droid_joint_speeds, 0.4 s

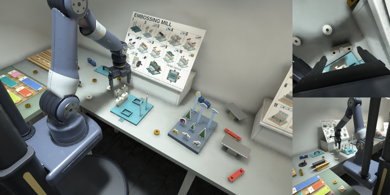R joints 0 26 106 0 48 -71, 424 0 65, 0 0 -100, 95 -32 0, 100. Torso joints 454. Base. Camera -207 -533 702, 65 37 -66, 53 -84 5

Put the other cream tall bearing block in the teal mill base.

[0.00, 0.07, 0.02, 0.00, -0.09, 0.00, 0.09, 0.000, 0.000, 0.000, 0.000]
